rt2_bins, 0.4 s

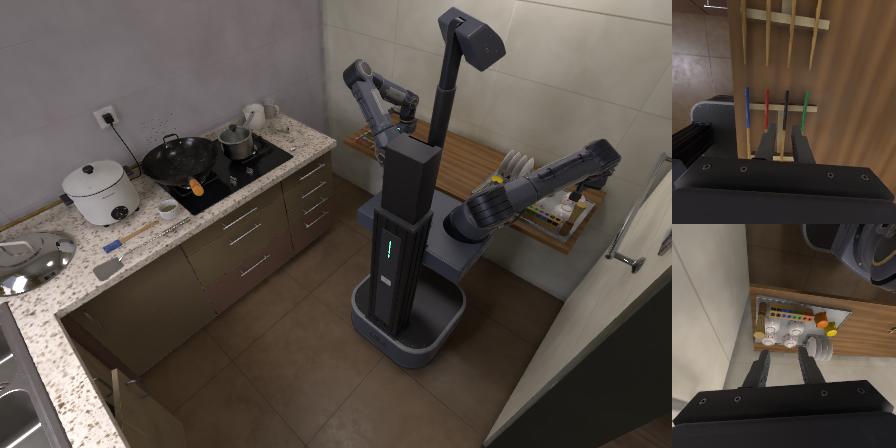R 189 -370 1049, 53 13 -84, -24 97 0, 40. L 365 361 808, 0 0 -100, 100 -1 0, 22. Base. Camera -914 -439 1782, 49 50 -72, 69 -73 -3

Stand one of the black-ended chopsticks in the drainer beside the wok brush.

0 128 127 128 128 128 128 162 128 128 123 128 129 129 205 128 128 128
